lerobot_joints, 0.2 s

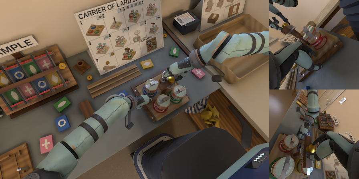R joints 56 55 -52 127 85 -75 39, 395 -76 177, 1 0 -100, 49 87 0, 21, tips 12 16 104, 12 63 105, 6 37 61. L joints 58 48 -80 101 108 -31 -39, 391 34 31, 1 -23 -97, -2 97 -23, 22, tips 13 -15 104, 13 -63 105, 6 -36 62. Torso joints 281. Base. Camera 255 210 656, 33 -25 -91, -51 -86 6
{"right_j1.pos": 55.9, "right_j2.pos": 55.4, "right_j3.pos": -52.0, "right_j4.pos": 126.7, "right_j5.pos": 85.2, "right_j6.pos": -74.9, "right_j7.pos": 38.7, "right_grip.pos": 26, "right_thumb_x.pos": 12.3, "right_thumb_y.pos": 16.3, "right_thumb_z.pos": 104.3, "right_index_x.pos": 12.4, "right_index_y.pos": 62.8, "right_index_z.pos": 105.4, "right_middle_x.pos": 5.6, "right_middle_y.pos": 36.8, "right_middle_z.pos": 61.3, "left_j1.pos": 57.9, "left_j2.pos": 48.5, "left_j3.pos": -80.0, "left_j4.pos": 101.3, "left_j5.pos": 107.9, "left_j6.pos": -30.8, "left_j7.pos": -39.2, "left_grip.pos": 27, "left_thumb_x.pos": 13.0, "left_thumb_y.pos": -15.3, "left_thumb_z.pos": 104.5, "left_index_x.pos": 12.5, "left_index_y.pos": -63.4, "left_index_z.pos": 104.8, "left_middle_x.pos": 5.6, "left_middle_y.pos": -36.4, "left_middle_z.pos": 61.8, "t1.pos": 281.1, "forward.pos": 0.0, "left.pos": 0.0, "turn_left.pos": 0.0}

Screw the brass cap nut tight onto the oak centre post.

{"right_j1.pos": 56.0, "right_j2.pos": 55.4, "right_j3.pos": -51.9, "right_j4.pos": 126.4, "right_j5.pos": 85.5, "right_j6.pos": -74.8, "right_j7.pos": 38.6, "right_grip.pos": 26, "right_thumb_x.pos": 12.4, "right_thumb_y.pos": 15.9, "right_thumb_z.pos": 104.3, "right_index_x.pos": 12.4, "right_index_y.pos": 62.1, "right_index_z.pos": 105.4, "right_middle_x.pos": 5.6, "right_middle_y.pos": 36.9, "right_middle_z.pos": 61.7, "left_j1.pos": 58.0, "left_j2.pos": 48.0, "left_j3.pos": -80.7, "left_j4.pos": 100.6, "left_j5.pos": 107.1, "left_j6.pos": -30.9, "left_j7.pos": -38.7, "left_grip.pos": 26, "left_thumb_x.pos": 13.1, "left_thumb_y.pos": -15.3, "left_thumb_z.pos": 104.5, "left_index_x.pos": 13.3, "left_index_y.pos": -59.9, "left_index_z.pos": 105.3, "left_middle_x.pos": 5.6, "left_middle_y.pos": -36.4, "left_middle_z.pos": 61.5, "t1.pos": 280.7, "forward.pos": 0.0, "left.pos": 0.0, "turn_left.pos": 0.0}
